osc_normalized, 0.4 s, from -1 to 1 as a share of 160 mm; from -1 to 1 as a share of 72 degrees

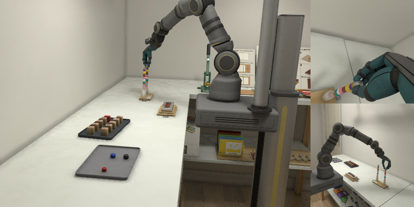R 443 -330 972, 0 2 -100, 63 -77 -2, 4, tips 11 32 104, 20 49 105, 5 49 104. Base. Camera 181 1403 1174, 12 -97 -23, -99 -13 3

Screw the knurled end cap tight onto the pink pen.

[0.018, -0.012, 0.012, -0.004, -0.001, -0.616, 1.00, 0.006, 0.008, -0.005, 0.000, 0.000, 0.000, 0.000, 0.000, 0.000, 0.000, 0.000, 0.000]
